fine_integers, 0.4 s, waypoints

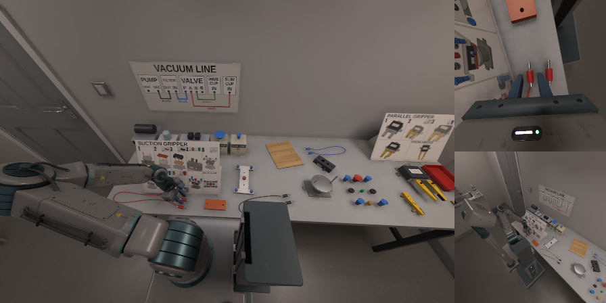R 184 -263 21, -30 6 -95, 16 99 0, 30. Base. Head -87 48. Camera -72 72 788, 3 -66 -75, -100 -5 0
18351,-26319,2142,-2321,-28191,-439,2965,0,0,0,-15189,8446

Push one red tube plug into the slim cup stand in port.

18342,-26324,1352,-2327,-28188,-429,2965,18,-2,-1,-15177,8443
